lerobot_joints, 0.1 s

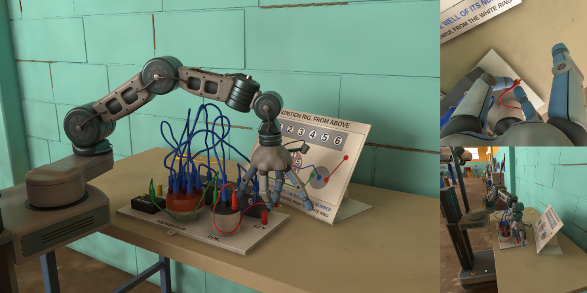R joints -19 81 51 62 3 64 108, 455 -405 73, 1 -6 -100, -99 -14 0, 8, tips 0 -14 157, 102 0 154, 0 13 157, -102 0 153. Torso joints 575. Base. Camera -454 -994 529, 73 62 -27, 64 -77 -2
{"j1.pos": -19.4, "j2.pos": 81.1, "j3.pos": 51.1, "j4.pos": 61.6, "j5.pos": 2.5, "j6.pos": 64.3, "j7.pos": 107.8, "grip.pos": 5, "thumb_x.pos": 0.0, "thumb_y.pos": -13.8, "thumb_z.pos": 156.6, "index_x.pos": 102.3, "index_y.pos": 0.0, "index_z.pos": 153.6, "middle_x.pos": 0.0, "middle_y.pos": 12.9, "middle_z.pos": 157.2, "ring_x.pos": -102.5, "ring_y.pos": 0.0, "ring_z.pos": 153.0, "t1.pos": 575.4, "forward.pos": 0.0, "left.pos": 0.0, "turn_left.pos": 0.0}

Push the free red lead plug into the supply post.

{"j1.pos": -24.0, "j2.pos": 84.6, "j3.pos": 49.8, "j4.pos": 65.6, "j5.pos": 3.1, "j6.pos": 61.0, "j7.pos": 109.2, "grip.pos": 0, "thumb_x.pos": 0.0, "thumb_y.pos": -9.7, "thumb_z.pos": 154.7, "index_x.pos": 102.3, "index_y.pos": 0.0, "index_z.pos": 153.0, "middle_x.pos": 0.0, "middle_y.pos": 5.3, "middle_z.pos": 153.9, "ring_x.pos": -102.6, "ring_y.pos": 0.0, "ring_z.pos": 152.9, "t1.pos": 575.3, "forward.pos": 0.1, "left.pos": 0.0, "turn_left.pos": 0.0}
